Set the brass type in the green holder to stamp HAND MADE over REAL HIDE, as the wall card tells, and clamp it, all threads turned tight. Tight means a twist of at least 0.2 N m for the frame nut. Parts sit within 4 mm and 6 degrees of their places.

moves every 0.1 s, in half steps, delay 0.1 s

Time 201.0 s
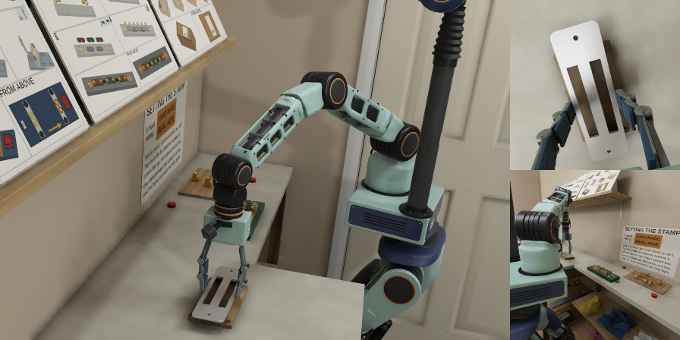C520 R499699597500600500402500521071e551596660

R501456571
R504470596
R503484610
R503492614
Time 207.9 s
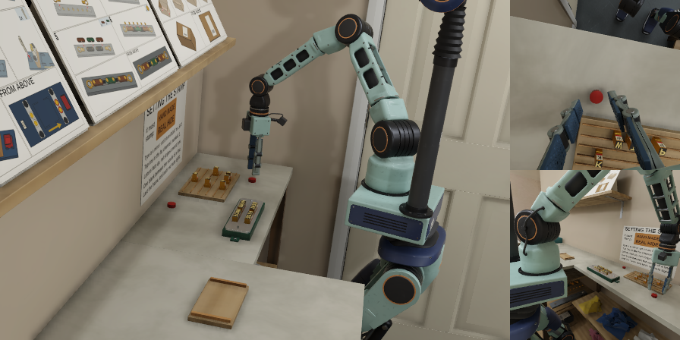C520 R518699797501600500526499403048e580576769

R498510499500500500487e502506508
R496528495
R497538493
R498536496
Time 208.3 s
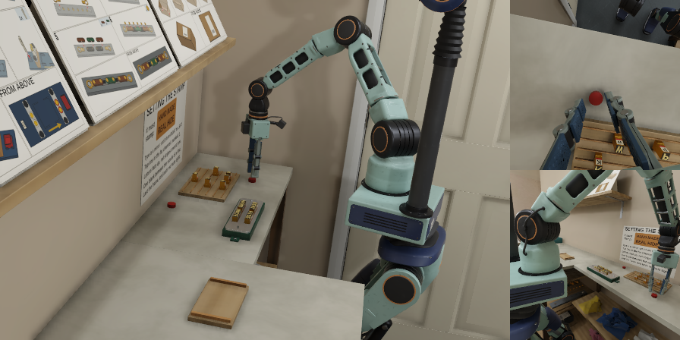C520 R517703797501600499526499403035e580577770

R501522498
R500510500
R500502500
hold
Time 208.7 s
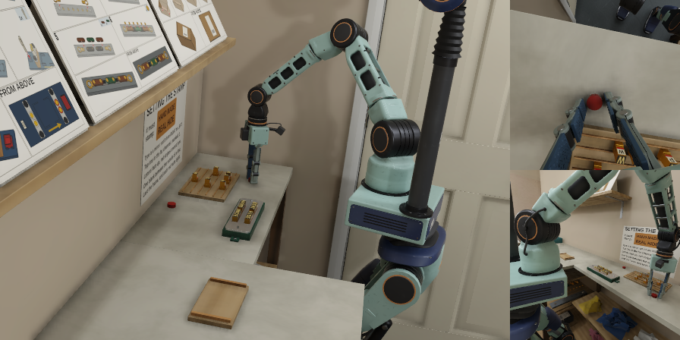C520 R517707796501600500526499403035e578580772

R500500500500500500465
R500500500
hold
hold
hold
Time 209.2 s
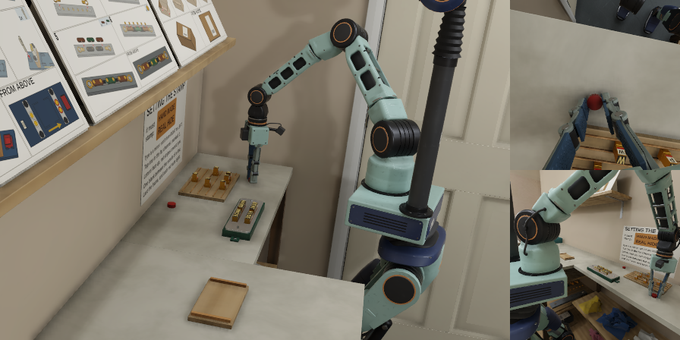C520 R517707796501600500526499403025e578580772

hold
hold
hold
R500486500
R500474500
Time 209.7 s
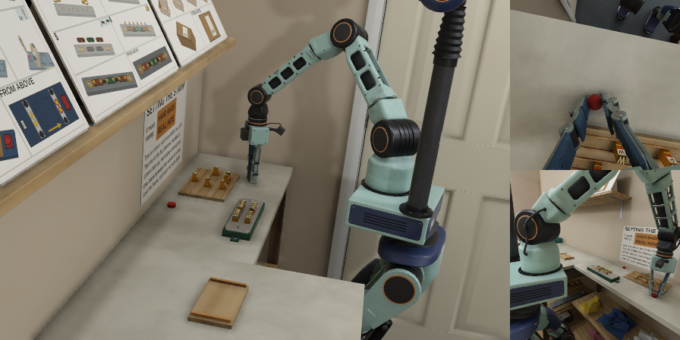C520 R517707796501600500526499403025e578580772

R500466500
R500466500
R500464500
R500464496500498500500
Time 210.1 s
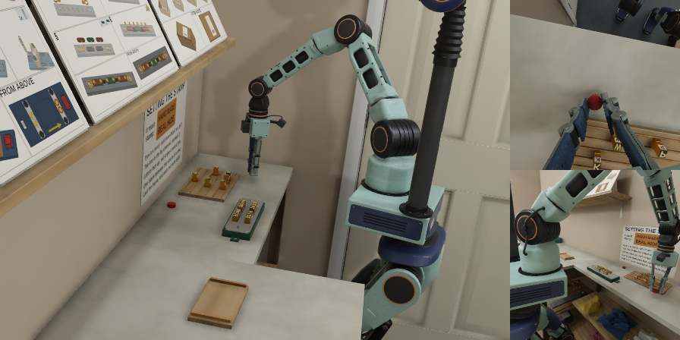C520 R517700796501600500526500403025e580576770

R500462481500480500500
R501462461500456500500
R500470432500428500500
R502482409498404499500e522482488
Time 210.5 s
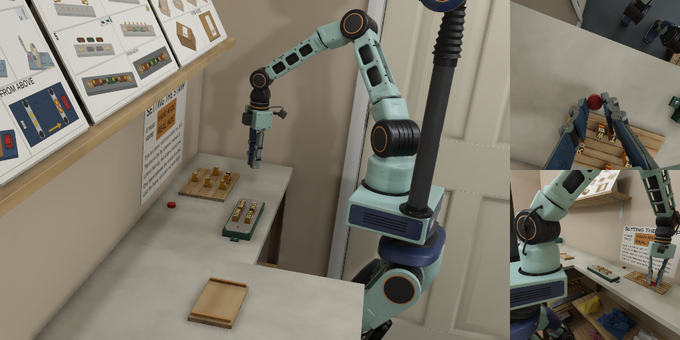C520 R517692790500600500547500412025e583572766

R502492405498394499500e519490495
R501498411498392499500
R500500413498392499500
R500500413497392501500
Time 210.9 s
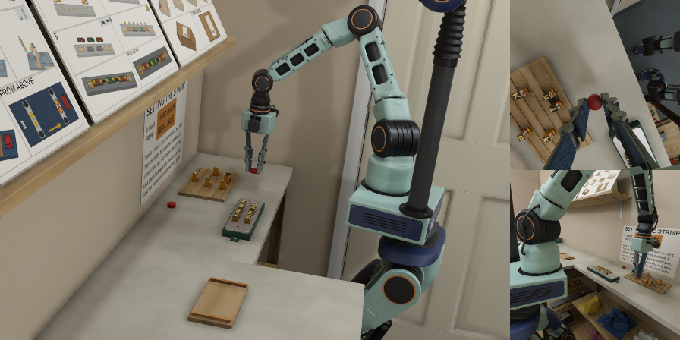C520 R517690770501600501596500473025e587568763

R499502410497392501500
R500506408498392499500e493514515
R501514407498398499500
R500522413498408499500
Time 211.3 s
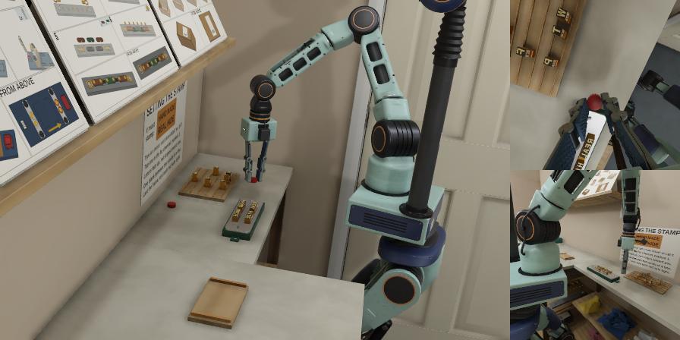C520 R517691751501600501586499551025e587569764

R500530439497436501500
R500534469497464501500
R499522490497486501500
R501508498
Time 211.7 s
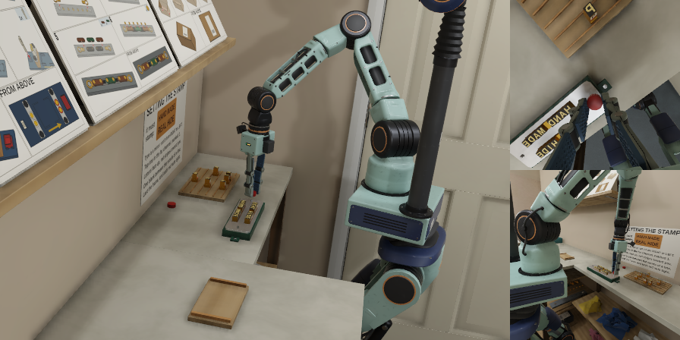C520 R517697739501600500557500582025e581574767

R502500501500500500500
hold
R500500500
R500506496
R501514494
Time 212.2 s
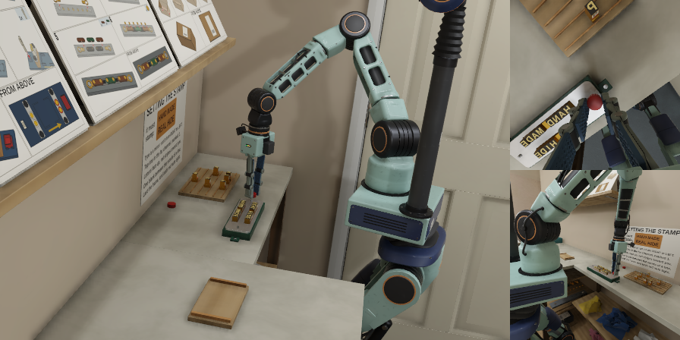C520 R517697739501600499557500582025e580575767

R501514494
R501510498
R500506500
R501504498500508500500
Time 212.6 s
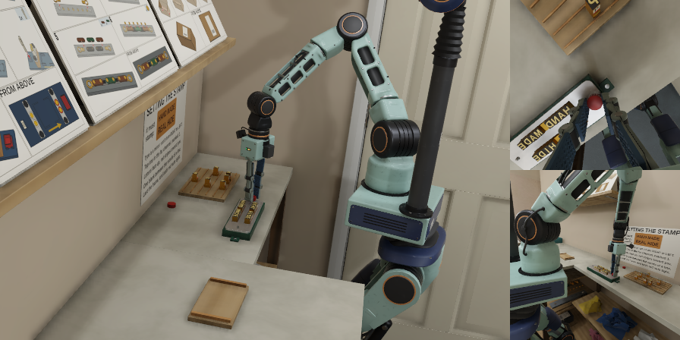C520 R517700739501600500557500582025e579575767

R501504498500548500500
R501504498500590500500
R501504498500612500500
R498504499501616498500e487476459
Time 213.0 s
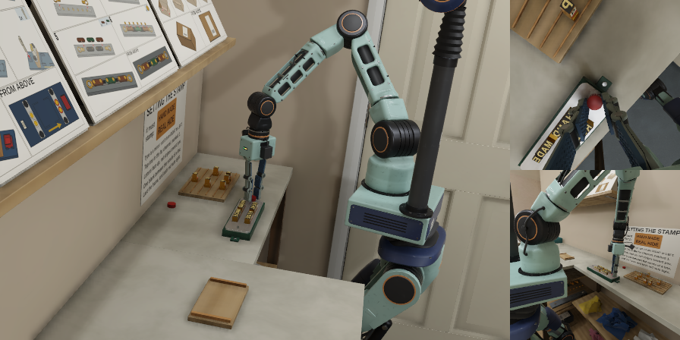C520 R517700738500600500587500550025e577571761

R498504499501618498500
R500504500500616500500
R500504500501616498500
R500504500501614498500
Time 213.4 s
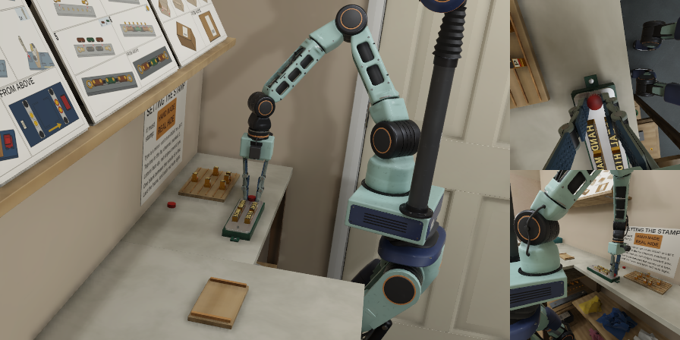C520 R517700738500600499597500476025e575567754

R500504500501614498500
R499502502501618498500e489488465
R499502502501616498500
R499502502500618500500
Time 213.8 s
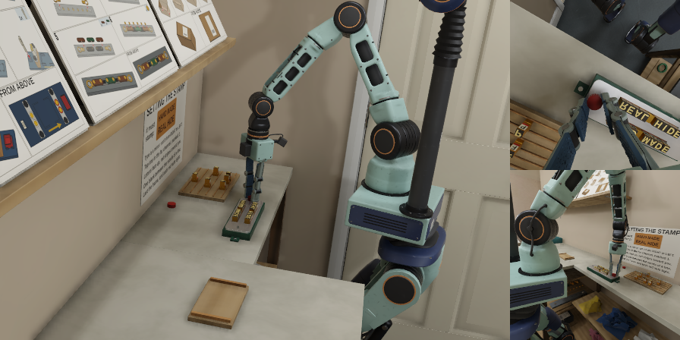C520 R516700739500600500546499411025e573564745

R500502500500618500500
R502502501501616498500
R502502501501614498500
R502502501500614500500
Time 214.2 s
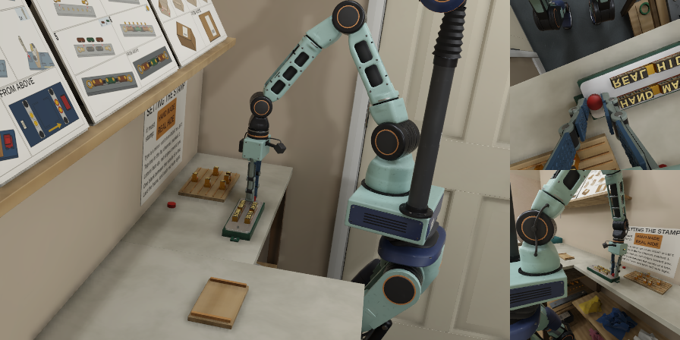C520 R516700739501600500461500408025e571562737

R502502501501614498500
R502502501501616498500e491498473
R502502501501616498500
R503502499501612498500
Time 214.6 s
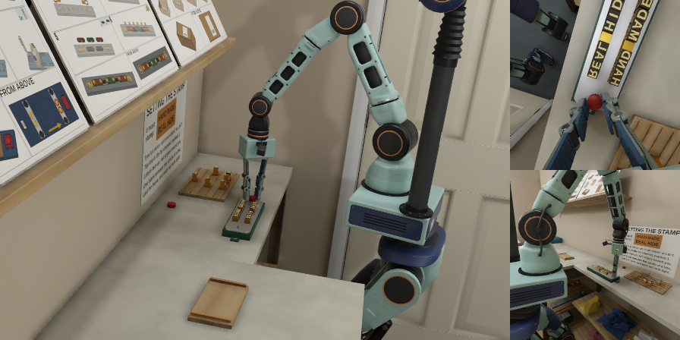C520 R517700739500600499405500470025e569561731

R503502499501612498500
R503502499501614498500
R501502498501616498500
R501502498501614498500
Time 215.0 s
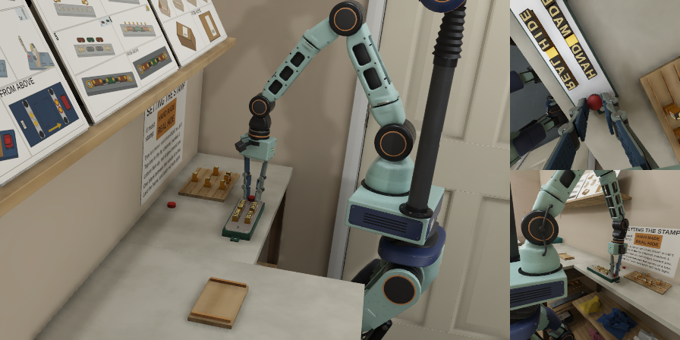C520 R517700739500600499421500561025e567560722

R501502498501614498500
R501502498499608497500
R501502498499566497500e493502489
hold
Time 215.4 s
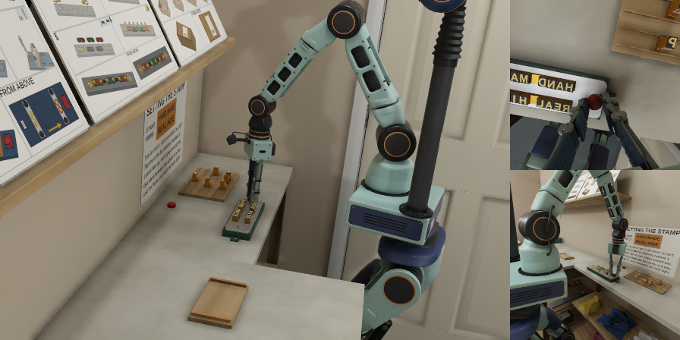C520 R517700739500600500488500599025e566560717

hold
R500502500500500500500
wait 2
R500498500
R500496500
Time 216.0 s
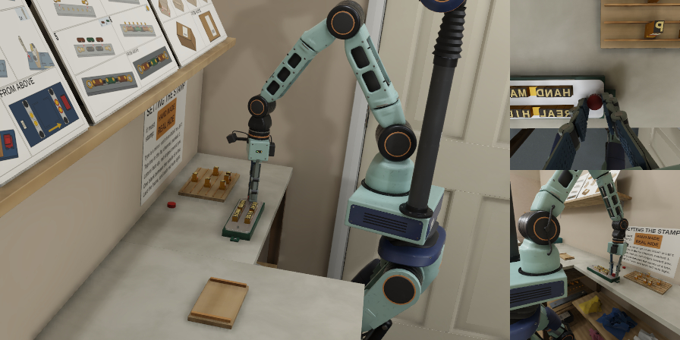C520 R517700739500600500493500600025e566560717

hold
hold
R500500500
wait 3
R500500500500500500512
hold
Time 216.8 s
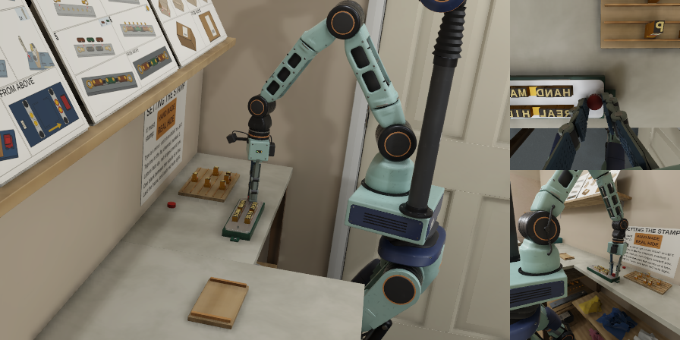C520 R517700739500600500493500600025e566560717

hold
hold
R500500500500482500500
R500500500500438500500
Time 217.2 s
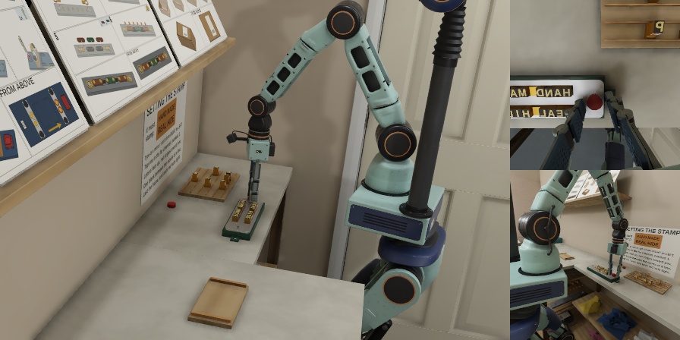C520 R517700739500600500488500599037e566560717

R499500502500402500500
R499500502498386499500
R499500502498384499500
R500500500500386500500
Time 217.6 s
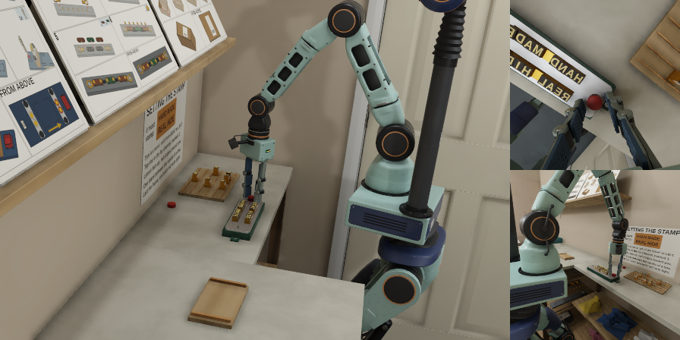C520 R517700739501600500428501569037e567560721

R500500500499386502500
R499500502499386502500
R497500501498384499500e508504537
R498500499498386499500
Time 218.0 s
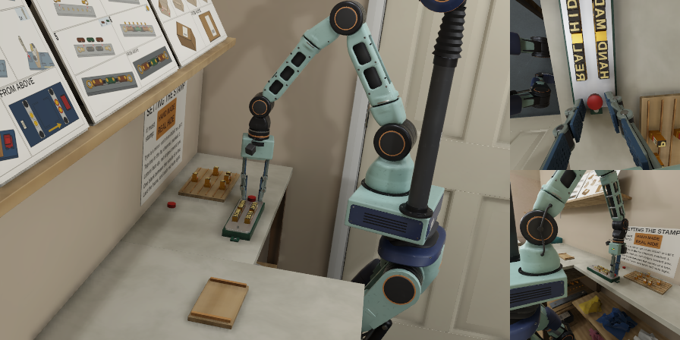C520 R517700739500600500400500490037e569560727

R498500499500386500500
R501502498500386500500
R498502499500384500500
R498500499498388499500
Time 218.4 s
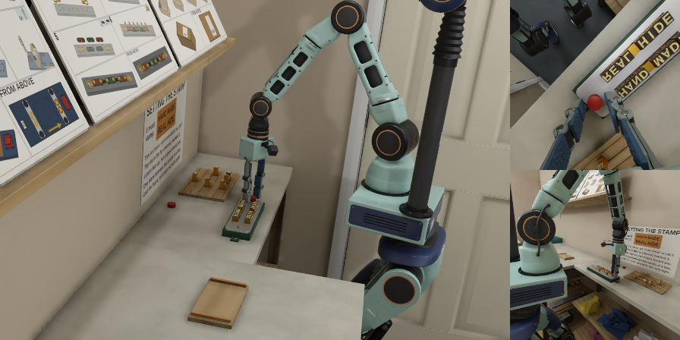C520 R516700739501600500452500412037e570562736

R499500497498386499500e510508541
R501500498499386502500
R500500500499386502500
R501500498500386500500
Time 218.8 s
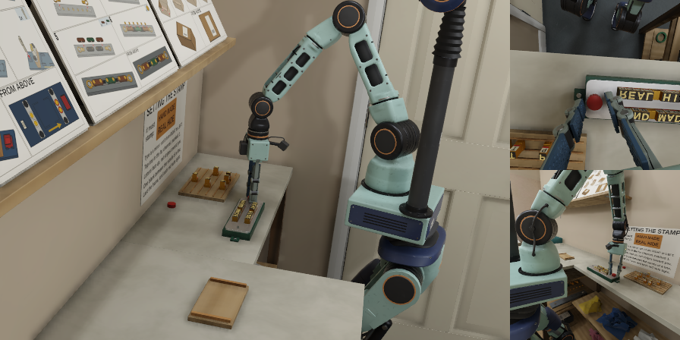C520 R516700739500600500525500403037e572563742

R501502498498386499500
R501502498498386499500
R502500501500388500500e511518544
R503500499500386500500
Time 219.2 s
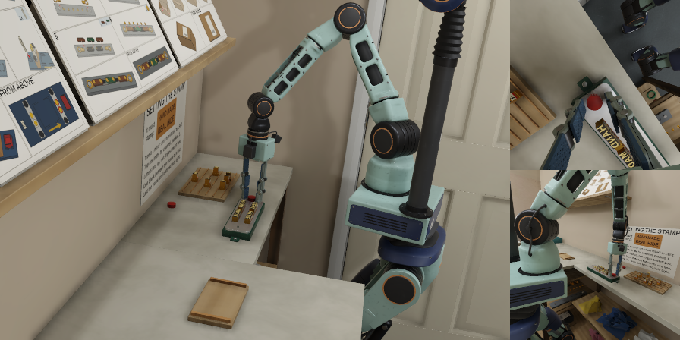C520 R516700738501600500594499465037e575567753

R503500499500384500500
R500500500499386502500
R500500500497388501500
R502502501498388499500e510534548
